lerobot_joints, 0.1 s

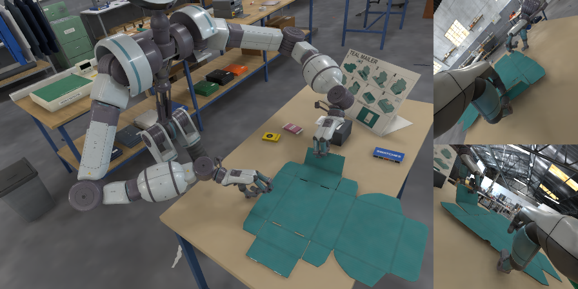R joints 25 46 -49 124 -24 -40 66, 571 -79 835, 52 21 -83, 78 28 56, 30, tips 23 23 135, 24 93 136, 9 55 93. L joints 76 56 -79 92 120 -46 -79, 676 203 868, 14 -22 -97, -3 97 -23, 0, tips 27 -43 133, 28 -68 134, 9 -56 79. Torso joints 516. Base. Camera 1049 -662 1673, -61 52 -60, 73 67 -17
{"right_j1.pos": 25.1, "right_j2.pos": 45.7, "right_j3.pos": -48.6, "right_j4.pos": 123.6, "right_j5.pos": -24.3, "right_j6.pos": -39.7, "right_j7.pos": 65.8, "right_grip.pos": 26, "right_thumb_x.pos": 23.4, "right_thumb_y.pos": 22.9, "right_thumb_z.pos": 134.8, "right_index_x.pos": 24.2, "right_index_y.pos": 92.9, "right_index_z.pos": 136.1, "right_middle_x.pos": 8.6, "right_middle_y.pos": 54.5, "right_middle_z.pos": 92.5, "left_j1.pos": 76.3, "left_j2.pos": 56.3, "left_j3.pos": -78.7, "left_j4.pos": 92.1, "left_j5.pos": 120.2, "left_j6.pos": -45.6, "left_j7.pos": -79.0, "left_grip.pos": 0, "left_thumb_x.pos": 27.1, "left_thumb_y.pos": -43.4, "left_thumb_z.pos": 133.2, "left_index_x.pos": 27.9, "left_index_y.pos": -68.5, "left_index_z.pos": 134.2, "left_middle_x.pos": 8.6, "left_middle_y.pos": -55.7, "left_middle_z.pos": 78.8, "t1.pos": 516.0, "forward.pos": 0.0, "left.pos": 0.0, "turn_left.pos": 0.0}

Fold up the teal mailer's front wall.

{"right_j1.pos": 25.6, "right_j2.pos": 46.5, "right_j3.pos": -48.9, "right_j4.pos": 123.6, "right_j5.pos": -22.7, "right_j6.pos": -40.1, "right_j7.pos": 65.2, "right_grip.pos": 26, "right_thumb_x.pos": 24.4, "right_thumb_y.pos": 22.9, "right_thumb_z.pos": 134.8, "right_index_x.pos": 24.4, "right_index_y.pos": 93.3, "right_index_z.pos": 135.9, "right_middle_x.pos": 8.7, "right_middle_y.pos": 54.5, "right_middle_z.pos": 92.6, "left_j1.pos": 76.2, "left_j2.pos": 56.4, "left_j3.pos": -78.6, "left_j4.pos": 92.1, "left_j5.pos": 120.2, "left_j6.pos": -45.7, "left_j7.pos": -79.2, "left_grip.pos": 3, "left_thumb_x.pos": 26.1, "left_thumb_y.pos": -38.4, "left_thumb_z.pos": 132.2, "left_index_x.pos": 26.9, "left_index_y.pos": -74.5, "left_index_z.pos": 134.2, "left_middle_x.pos": 8.6, "left_middle_y.pos": -54.7, "left_middle_z.pos": 83.8, "t1.pos": 515.9, "forward.pos": 0.0, "left.pos": 0.0, "turn_left.pos": 0.0}
